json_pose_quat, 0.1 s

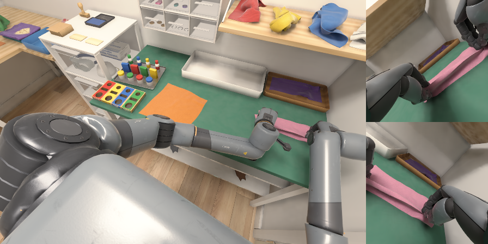R 652 -252 33, 15 0 -99, 99 0 15, 0, tips 16 50 120, 24 54 124, 6 56 125, -13 49 121. L 639 -72 21, 40 1 -92, -92 -3 -40, 0, tips 16 -40 124, 24 -51 125, 6 -51 125, -13 -47 121. Base. Camera 111 37 611, 48 29 -83, 52 -85 0
{"right": {"position": [0.652, -0.252, 0.033], "rotation": [0.052, 0.706, 0.705, 0.054], "gripper": 0.000, "thumb": [0.016, 0.050, 0.120], "index": [0.024, 0.054, 0.124], "middle": [0.006, 0.056, 0.125], "ring": [-0.013, 0.049, 0.121]}, "left": {"position": [0.639, -0.072, 0.021], "rotation": [0.144, -0.704, 0.680, -0.144], "gripper": 0.000, "thumb": [0.016, -0.040, 0.124], "index": [0.024, -0.051, 0.125], "middle": [0.006, -0.051, 0.125], "ring": [-0.013, -0.047, 0.121]}, "base": [0.000, 0.000, 0.000]}

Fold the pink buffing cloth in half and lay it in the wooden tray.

{"right": {"position": [0.656, -0.252, 0.037], "rotation": [0.055, 0.705, 0.704, 0.056], "thumb": [0.022, 0.073, 0.106], "index": [0.022, 0.035, 0.115], "middle": [0.006, 0.044, 0.119]}, "left": {"position": [0.640, -0.072, 0.026], "rotation": [0.143, -0.701, 0.683, -0.145], "thumb": [0.022, -0.078, 0.103], "index": [0.022, -0.027, 0.113], "middle": [0.006, -0.040, 0.118]}, "base": [0.000, 0.000, 0.001]}
